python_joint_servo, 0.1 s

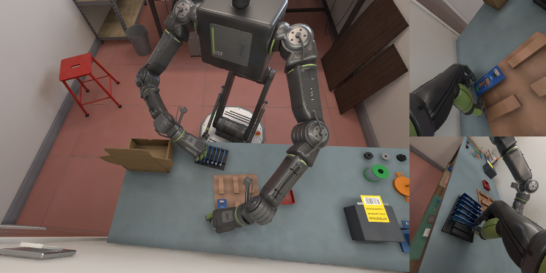R joints 52 22 -60 91 80 -62 -46, 458 48 46, 12 18 -98, -10 98 17, 0, tips 15 40 124, 17 52 126, 6 45 63, -10 43 56, -22 42 51. L joints 62 34 -60 53 89 -56 -58, 644 241 11, 15 6 -99, -49 87 -2, 29, tips 16 -16 107, 16 -77 108, 6 -43 74, -10 -40 66, -22 -39 59. Torso joints 370. Base. Camera 691 263 813, -37 -29 -88, -48 87 -8
right.servo_j([0.909, 0.380, -1.048, 1.596, 1.397, -1.074, -0.799])
right.gripper.move(0.000)
right.move_thumb(0.015, 0.040, 0.124)
right.move_index(0.017, 0.052, 0.126)
right.move_middle(0.006, 0.045, 0.063)
right.move_ring(-0.010, 0.043, 0.056)
right.move_little(-0.022, 0.042, 0.051)
left.servo_j([1.086, 0.588, -1.041, 0.932, 1.558, -0.978, -1.014])
left.gripper.move(0.029)
left.move_thumb(0.016, -0.016, 0.107)
left.move_index(0.016, -0.077, 0.108)
left.move_middle(0.006, -0.043, 0.074)
left.move_ring(-0.010, -0.040, 0.066)
left.move_little(-0.022, -0.039, 0.059)
torso.move(0.370)
base.move(0.000, 0.000, 0.000)

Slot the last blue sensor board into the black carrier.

right.servo_j([0.918, 0.359, -1.049, 1.544, 1.432, -1.105, -0.803])
right.move_thumb(0.016, 0.050, 0.120)
right.move_index(0.019, 0.041, 0.122)
right.move_ring(-0.011, 0.043, 0.056)
left.move_thumb(0.016, -0.017, 0.107)
left.move_middle(0.006, -0.043, 0.075)
left.move_little(-0.021, -0.039, 0.059)
